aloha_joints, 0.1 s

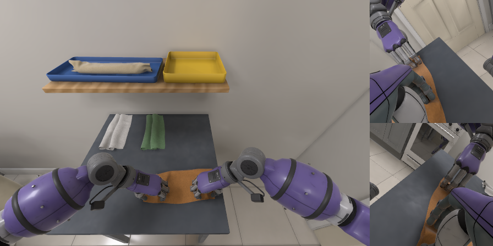R joints 51 46 -54 113 72 -61 -46, 349 -78 15, 0 0 -100, -4 100 0, 33, tips 15 24 123, 21 71 125, 4 73 124, -12 70 122. L joints 40 49 -43 116 71 -62 -47, 340 112 15, 0 0 -100, -4 100 0, 43, tips 15 -18 124, 21 -76 125, 4 -75 125, -13 -76 122. Torso joints 435. Base. Head 0 45. Camera 166 0 560, 71 0 -70, 0 -100 0
[0.706, 0.856, -0.755, 2.022, 1.247, -1.089, -0.825, 0.44, 0.015, -0.018, 0.124, 0.021, -0.076, 0.125, 0.004, -0.075, 0.125, -0.013, -0.076, 0.122, 0.885, 0.798, -0.947, 1.968, 1.259, -1.072, -0.803, 0.35, 0.015, 0.024, 0.123, 0.021, 0.071, 0.125, 0.004, 0.073, 0.124, -0.012, 0.070, 0.122, 0.435, 0.000, 0.000, 0.000, -0.001, 0.780]

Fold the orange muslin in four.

[0.707, 0.855, -0.757, 2.020, 1.242, -1.091, -0.824, 0.43, 0.015, -0.018, 0.124, 0.021, -0.073, 0.125, 0.004, -0.075, 0.125, -0.013, -0.076, 0.122, 0.884, 0.798, -0.947, 1.966, 1.259, -1.071, -0.804, 0.32, 0.015, 0.024, 0.123, 0.021, 0.070, 0.124, 0.004, 0.070, 0.125, -0.012, 0.067, 0.122, 0.435, 0.000, 0.000, 0.000, -0.001, 0.779]
